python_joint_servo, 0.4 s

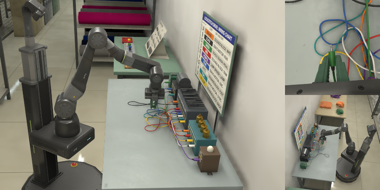R joints -35 32 78 15 69 -90, 480 282 83, -12 21 -97, 87 49 0, 12. Torso joints 296. Base. Camera 1137 -1179 921, -40 81 -43, 88 47 5
arm.servo_j([-0.610, 0.559, 1.365, 0.258, 1.207, -1.564])
arm.gripper.move(0.012)
torso.move(0.296)
base.move(0.000, 0.000, 0.000)

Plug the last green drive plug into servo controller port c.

arm.servo_j([-0.676, 0.547, 1.389, 0.232, 1.008, -0.880])
arm.gripper.move(0.000)
